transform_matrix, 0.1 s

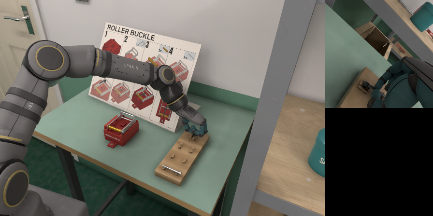R 494 -294 29, 4 -5 -100, -25 -97 3, 0, tips 14 30 90, 16 43 92, 5 37 62. Base. Camera -126 -399 573, 77 27 -58, 33 -95 0
matrix: 0.968 -0.248 0.042 0.494 -0.246 -0.968 -0.045 -0.294 0.051 0.034 -0.998 0.029; gripper: 0.000; thumb: 0.014 0.030 0.090; index: 0.016 0.043 0.092; middle: 0.005 0.037 0.062
base: 0.000 0.000 0.000

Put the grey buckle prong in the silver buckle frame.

matrix: 0.968 -0.248 0.041 0.494 -0.246 -0.968 -0.046 -0.294 0.051 0.034 -0.998 0.033; gripper: 0.001; thumb: 0.015 0.034 0.089; index: 0.017 0.040 0.090; middle: 0.005 0.037 0.059
